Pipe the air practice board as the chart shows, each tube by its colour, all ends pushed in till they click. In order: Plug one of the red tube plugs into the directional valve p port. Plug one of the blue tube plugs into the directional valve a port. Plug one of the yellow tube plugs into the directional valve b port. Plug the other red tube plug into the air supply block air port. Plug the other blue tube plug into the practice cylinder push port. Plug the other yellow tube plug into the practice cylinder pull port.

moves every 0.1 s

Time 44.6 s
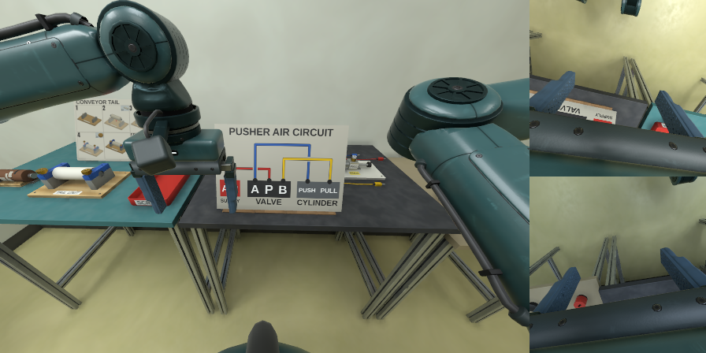C534 R628567287501600500400501499110e555521305 L472557302500600501400500498110e400519288 E500534

hold
R500498500 L500498500
R500494500e500494500 L500493500e500494500
R500487500e500487500 L500487500e500486500
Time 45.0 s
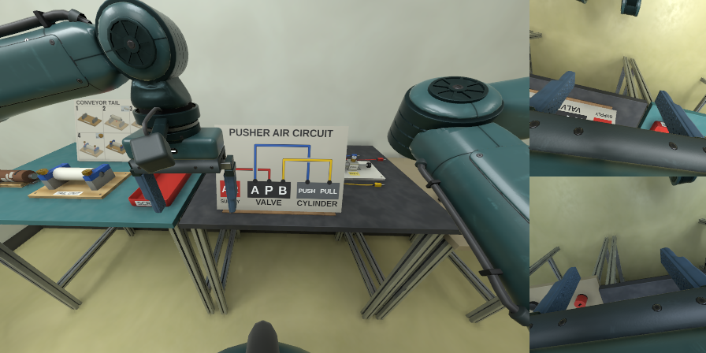C534 R628566287501600500400501499110e555522304 L472556302500600501400500498110e400519288 E500534

R500481500e500481500 L500482500e500481500
R500477500e500478500 L500477500e500479500
R500474500e500476499 L500473500e501477500
R500476500e500478500 L500476500e501478500
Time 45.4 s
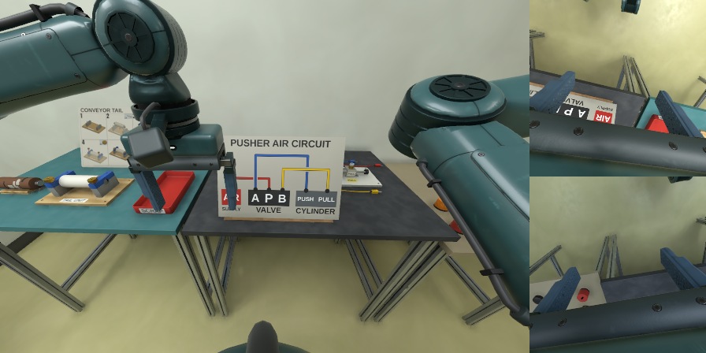C534 R628565288501600500400501499110e555522304 L472555302501600501400501498110e400519288 E500534

R500479500e500480500 L500480500e500479500
R500480500e500479500 L500480500e500479500
R500480500e500479500 L500480500e500480500
R500479500e500479500 L500480500e500479500
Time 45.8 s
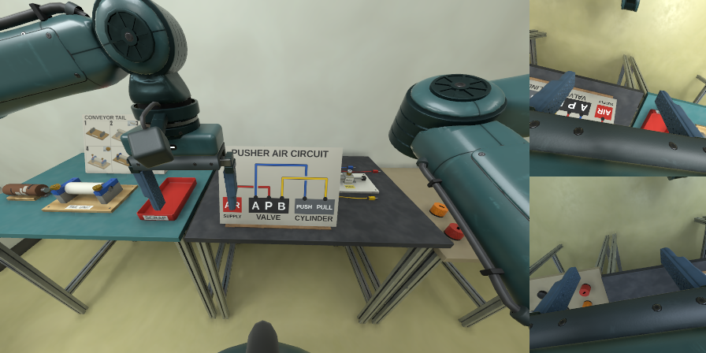C534 R628565288501600500400501499110e555522304 L472555302500600501400500498110e400519288 E500534

R500480500e500479500 L500480500e500479500
R500479500e500479500 L500478500e500479500
R500480500e500480500 L500479500e500480500
R500479500e500480500 L500480500e500480500
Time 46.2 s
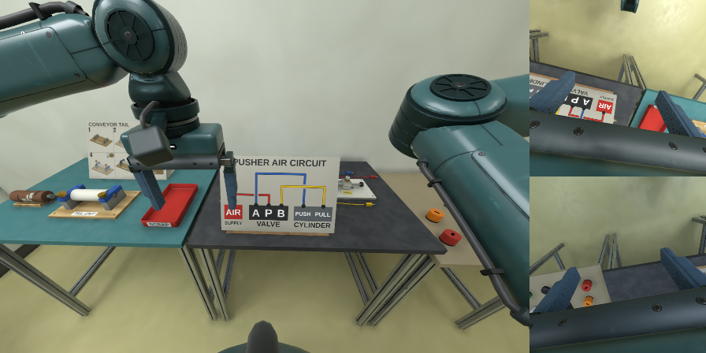C534 R628565288501600500400501499110e555521304 L472555302500600501400500498110e401519288 E500534

R500481500e500481500 L500482500e500480500
R500481500e500480500 L500481500e500480500
R500482500e500481500 L500482500e499481500
R500485500e500482501 L500485500e499482501
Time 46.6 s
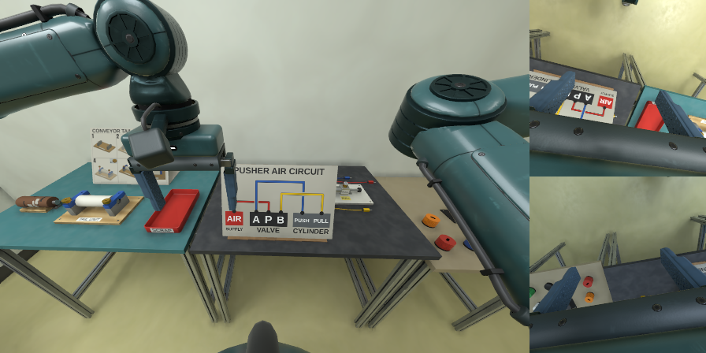C534 R628566288501600500400501499110e555522304 L472555302500600501400500498110e400519288 E500534

R500492500e500489501 L500492500e499489501
hold
hold
R500499500
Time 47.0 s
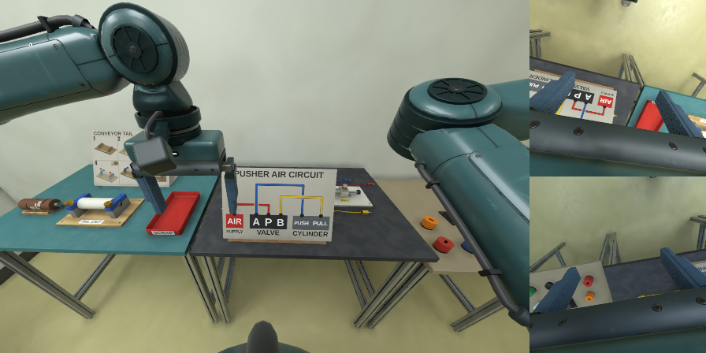C534 R628567287501600500400501499110e555521305 L472557302500600500400500498110e400519288 E500534

hold
hold
B501500499
B503500493
B506500485
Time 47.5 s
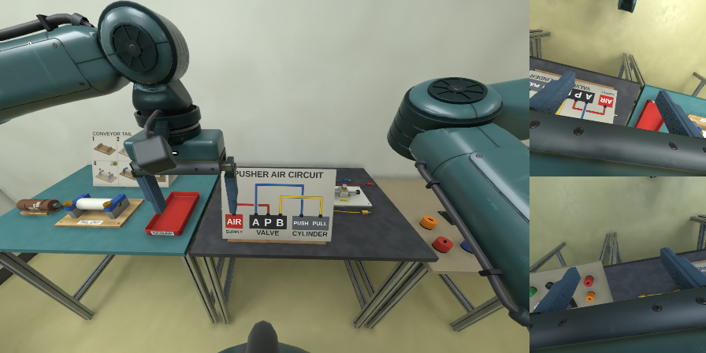C534 R628567287501600500400501499110e555521305 L472557302500600501400500498110e400519288 E500534

B510501477
B515501470
B518501462
B521501454
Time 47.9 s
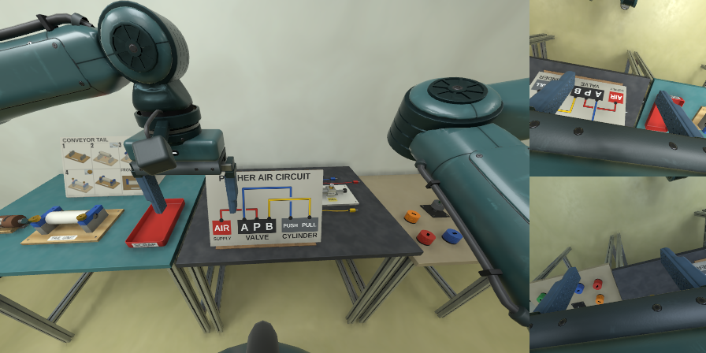C534 R628567287501600500400501499110e555521305 L472557302500600501400500498110e401519288 E500534

B524500448
B528500441
B530500436
B532501431
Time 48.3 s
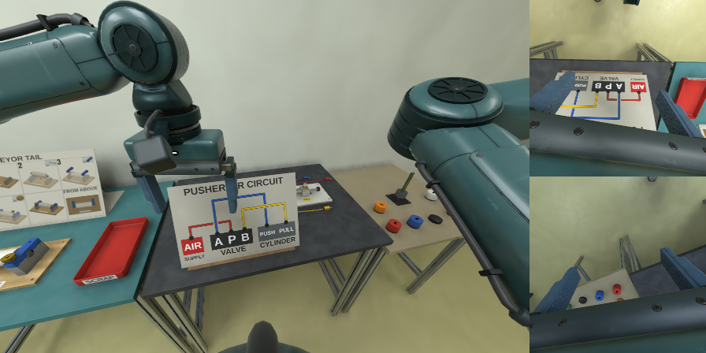C534 R628567287501600500400501499110e557521305 L472557302500600501400500498110e402519292 E500534

B534500427
B536500423
B537500420
B537500418
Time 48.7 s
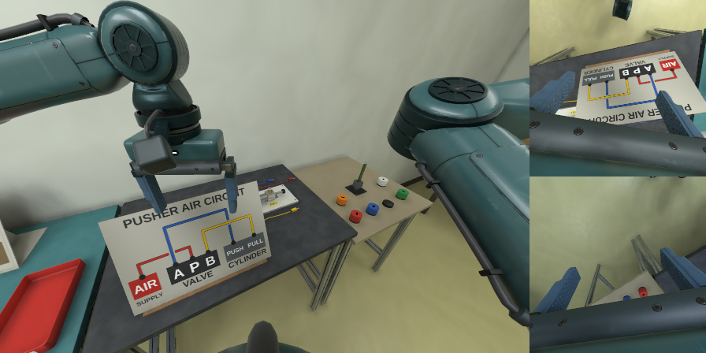C534 R628567287501600500400501499110e555521304 L472557302500600500400500498110e400519288 E500534

B538500416
B538500418
B538500419
B538500418
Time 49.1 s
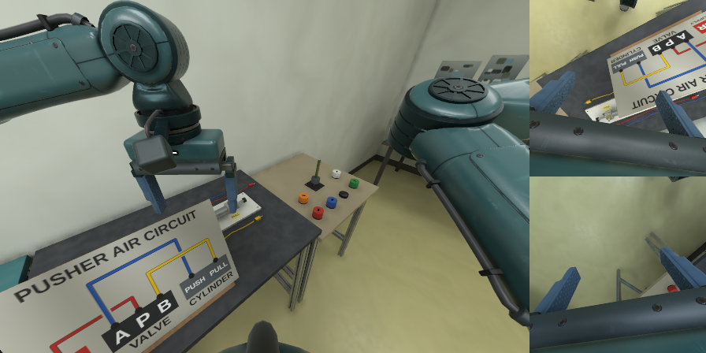C534 R628567287501600500400501499110e555521305 L472557302500600500400500498110e400519288 E500534

B538500419
B536500424
B533500427
B531500431
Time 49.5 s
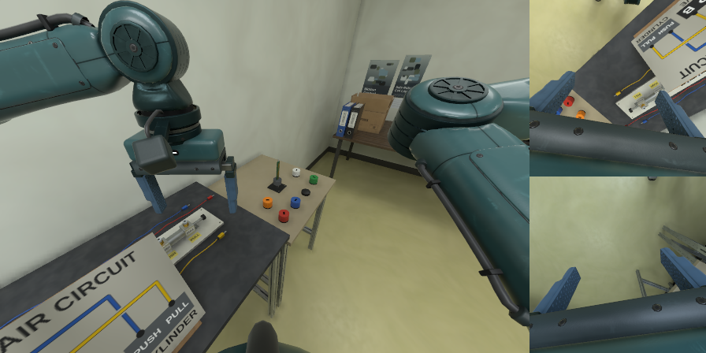C534 R628567287501600500400501499110e555521304 L472557302500600500400500498110e400519288 E500534

B530500436
B527500443
B524501447
B521501454
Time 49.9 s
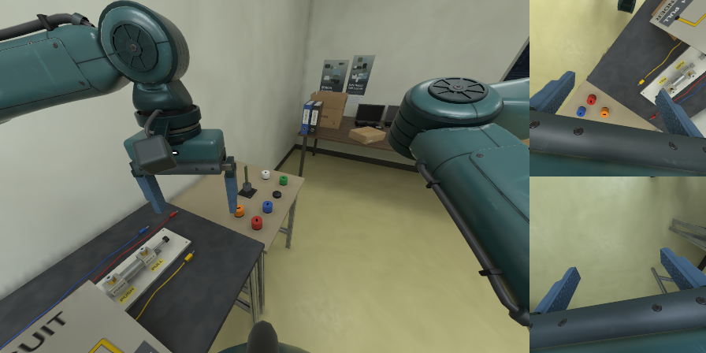C534 R628567287501600500400501499110e555521304 L472557302500600500400500498110e400519288 E500534

B517501462
B514500470
B511500477
B507500485
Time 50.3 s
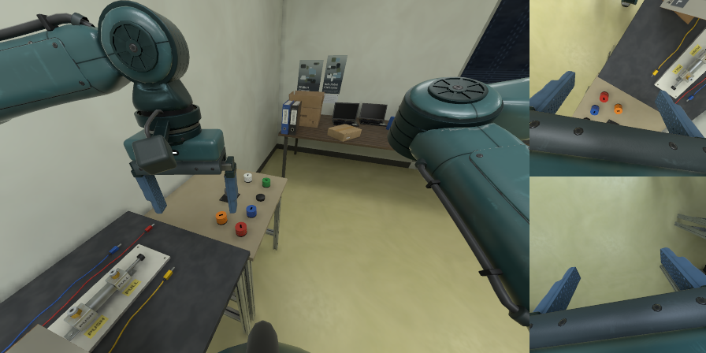C534 R628567287501600500400501499110e556521305 L472557302500600500400500498110e401519289 E500534

B503501493
hold
hold
hold
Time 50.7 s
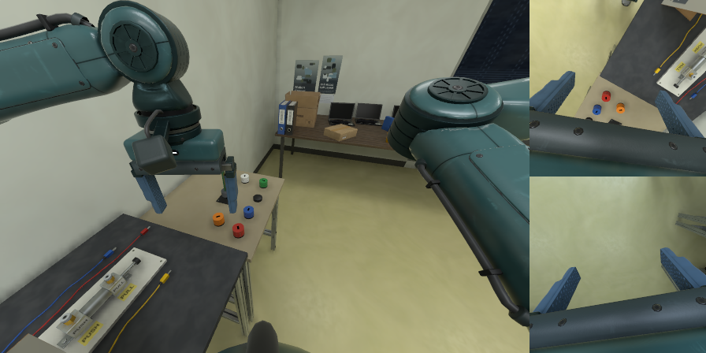C534 R628567287501600500400501499110e555521305 L472557302500600501400500498110e401519288 E500534

hold
E505501
E524503
E554506
